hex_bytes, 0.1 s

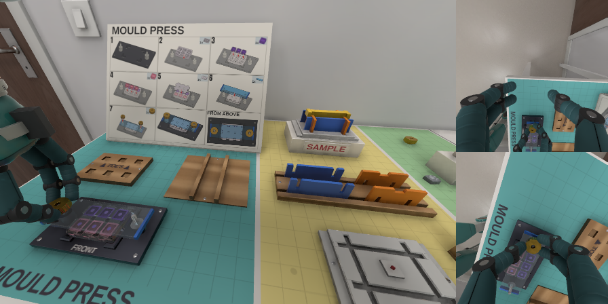R -242 194 156, 0 100 0, -32 0 95, 16, tips 0 -17 145, 12 16 146, -12 17 146. L -428 103 174, 0 100 0, 15 0 99, 50, tips 0 34 146, 12 -33 146, -12 -32 146. Base. Head -12 34. Camera 242, 0 57 82, 100 0 0

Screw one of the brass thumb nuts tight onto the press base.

800800800804806AE7FC58008008008008008008008008008008008008008008009AC800800800800800800800800800800800800800800
